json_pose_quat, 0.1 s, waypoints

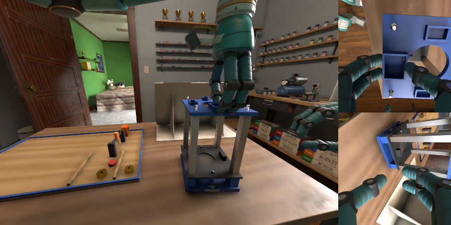R 516 -187 159, 3 81 -59, 2 59 81, 22, tips 0 -20 146, 12 19 146, -12 19 146. L 456 4 234, 0 0 -100, 94 33 0, 29, tips 0 23 145, 12 -23 146, -12 -23 146. Base. Head 19 17. Camera 196 31 287, 90 32 -30, 33 -94 0
{"right": {"position": [0.516, -0.187, 0.159], "rotation": [0.010, 0.018, 0.891, 0.454], "gripper": 0.022, "thumb": [0.000, -0.020, 0.146], "index": [0.012, 0.019, 0.146], "middle": [-0.012, 0.019, 0.146]}, "left": {"position": [0.456, 0.004, 0.234], "rotation": [0.000, -0.577, -0.817, 0.000], "gripper": 0.029, "thumb": [0.000, 0.023, 0.145], "index": [0.012, -0.023, 0.146], "middle": [-0.012, -0.023, 0.146]}, "base": [0.000, 0.000, 0.000], "head": [0.339, 0.301]}

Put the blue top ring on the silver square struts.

{"right": {"position": [0.515, -0.187, 0.159], "thumb": [0.000, -0.021, 0.145]}, "left": {"position": [0.456, 0.004, 0.233], "rotation": [0.000, -0.577, -0.817, -0.001], "gripper": 0.015, "thumb": [0.000, 0.019, 0.143], "index": [0.012, -0.020, 0.145], "middle": [-0.012, -0.020, 0.145]}, "base": [0.000, 0.000, -0.001], "head": [0.330, 0.302]}
